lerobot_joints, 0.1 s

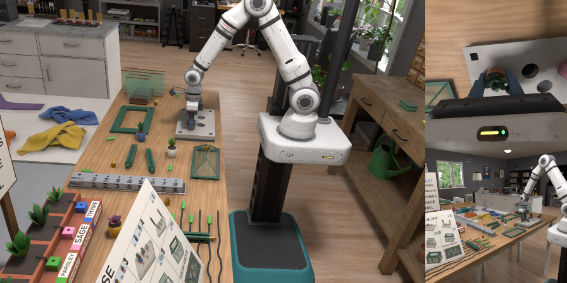R joints 101 29 121 0 29 -10, -22 -437 47, 0 0 -100, -100 2 0, 43. Torso joints 534. Base. Camera 1294 -432 733, -86 6 -50, 3 100 8
{"j1.pos": 100.7, "j2.pos": 29.4, "j3.pos": 121.2, "j4.pos": 0.2, "j5.pos": 29.2, "j6.pos": -10.0, "grip.pos": 39, "t1.pos": 534.0, "forward.pos": 0.0, "left.pos": 0.0, "turn_left.pos": 0.0}

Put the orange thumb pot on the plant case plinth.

{"j1.pos": 100.7, "j2.pos": 29.3, "j3.pos": 121.2, "j4.pos": 0.2, "j5.pos": 29.2, "j6.pos": -10.0, "grip.pos": 48, "t1.pos": 533.7, "forward.pos": 0.0, "left.pos": 0.0, "turn_left.pos": 0.0}
